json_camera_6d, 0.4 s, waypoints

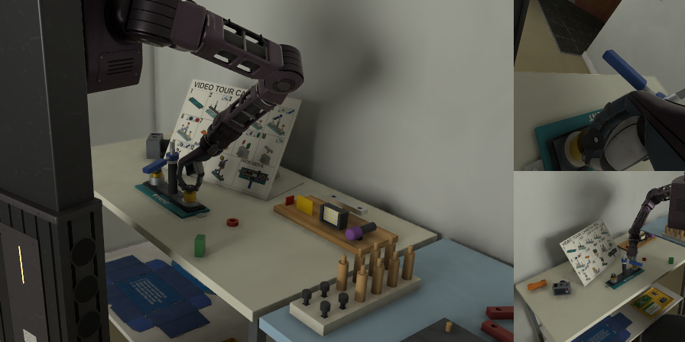R -178 41 1532, -4 95 32, -95 -13 28, 20, tips 12 23 104, 20 56 105, 5 56 105, -9 36 47, -18 35 43. Base. Camera 636, 3 -94 -34
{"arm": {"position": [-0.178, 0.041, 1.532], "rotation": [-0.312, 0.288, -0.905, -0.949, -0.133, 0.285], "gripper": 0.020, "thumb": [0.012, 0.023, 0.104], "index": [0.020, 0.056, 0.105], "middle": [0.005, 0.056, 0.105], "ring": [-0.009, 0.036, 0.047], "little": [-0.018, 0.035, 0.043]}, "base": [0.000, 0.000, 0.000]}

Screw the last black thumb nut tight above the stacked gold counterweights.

{"arm": {"position": [-0.180, 0.042, 1.531], "rotation": [-0.544, 0.243, -0.803, -0.838, -0.208, 0.505], "gripper": 0.005, "thumb": [0.015, 0.037, 0.100], "index": [0.019, 0.047, 0.103], "middle": [0.005, 0.050, 0.103], "ring": [-0.009, 0.036, 0.047], "little": [-0.018, 0.034, 0.044]}, "base": [0.000, 0.000, 0.000]}
